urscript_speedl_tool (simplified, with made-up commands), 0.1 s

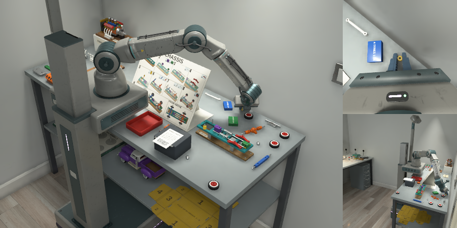R 354 1117 1679, 0 77 64, 100 -1 1, 12. Base. Camera 1134, 0 57 82, 100 0 0

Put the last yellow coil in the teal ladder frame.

speedl(in_tool([0.009, -0.067, -0.123, 0.20, -0.04, -0.23]), a=5)
rq_move(236)
set_base([0.000, 0.000, 0.00])
